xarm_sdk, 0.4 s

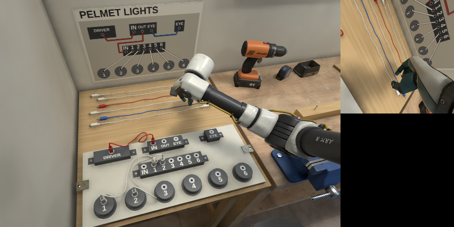R 433 -525 79, -28 -14 -95, 89 -41 -20, 9, tips 15 30 124, 15 64 125, 6 44 74, -10 40 66, -21 39 59. Base. Camera 248 58 677, 27 -61 -74, -90 -44 4
arm.set_servo_cartesian([433.0, -525.3, 79.3, -168.1, 13.8, 68.2])
arm.set_gripper_position(82)
arm.move_thumb(15.2, 29.7, 124.1)
arm.move_index(15.2, 64.3, 124.8)
arm.move_middle(6.2, 43.7, 74.3)
arm.move_ring(-10.0, 40.3, 65.6)
arm.move_little(-21.3, 38.8, 59.1)
base.move(0.0, 0.0, 0.0)

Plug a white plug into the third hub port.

arm.set_servo_cartesian([403.2, -567.4, 67.8, -173.9, 28.6, 57.0])
arm.move_thumb(15.3, 29.5, 124.1)
arm.move_index(14.5, 63.3, 125.5)
arm.move_middle(5.8, 43.0, 73.8)
arm.move_ring(-10.0, 40.3, 65.8)
arm.move_little(-21.1, 38.9, 59.1)
base.move(0.2, -0.1, 0.0)
